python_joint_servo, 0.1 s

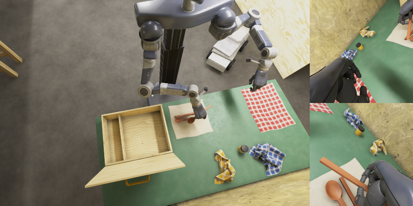R joints 18 40 -81 92 14 -71 47, 464 45 931, 0 1 -100, 93 38 0, 2, tips 18 34 106, 19 58 108, 6 44 64, -10 42 57, -21 42 52. L joints 105 79 -92 108 91 -56 -20, 386 403 1062, 0 0 -100, -94 33 0, 11, tips 18 -28 107, 17 -65 108, 7 -43 74, -10 -40 66, -21 -39 59. Torso joints 694. Base. Camera 766 -342 2060, -38 8 -92, 23 97 0
right.servo_j([0.322, 0.701, -1.410, 1.612, 0.244, -1.235, 0.812])
right.gripper.move(0.002)
right.move_thumb(0.018, 0.034, 0.106)
right.move_index(0.019, 0.058, 0.108)
right.move_middle(0.006, 0.044, 0.064)
right.move_ring(-0.010, 0.042, 0.057)
right.move_little(-0.021, 0.042, 0.052)
left.servo_j([1.836, 1.376, -1.601, 1.888, 1.581, -0.985, -0.349])
left.gripper.move(0.011)
left.move_thumb(0.018, -0.028, 0.107)
left.move_index(0.017, -0.065, 0.108)
left.move_middle(0.007, -0.043, 0.074)
left.move_ring(-0.010, -0.040, 0.066)
left.move_little(-0.021, -0.039, 0.059)
torso.move(0.694)
base.move(0.000, 0.000, 0.000)

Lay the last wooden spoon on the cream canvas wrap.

right.servo_j([0.337, 0.665, -1.403, 1.640, 0.170, -1.304, 0.898])
right.gripper.move(0.000)
right.move_thumb(0.018, 0.036, 0.105)
right.move_index(0.020, 0.053, 0.105)
right.move_ring(-0.011, 0.043, 0.057)
right.move_little(-0.021, 0.041, 0.053)
left.move_index(0.017, -0.066, 0.108)
